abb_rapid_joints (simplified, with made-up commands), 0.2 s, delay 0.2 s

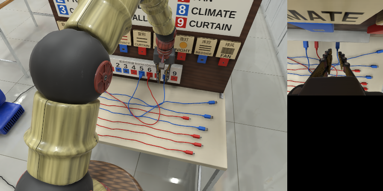R joints 12 37 26 77 2 34 -14, 705 -138 124, 11 -1 -99, 1 -100 1, 23. Torso joints 313. Camera -42 -175 820, 66 12 -74, 17 -99 -1
MoveAbsJ [12.0,36.6,25.7,77.0,1.7,34.1,-13.7], v10, fine, tool0;
g_MoveTo 23.1;
Set_torso [313.0];

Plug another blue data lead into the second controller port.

MoveAbsJ [7.6,30.0,28.3,84.0,4.3,31.7,-26.8], v300, fine, tool0;
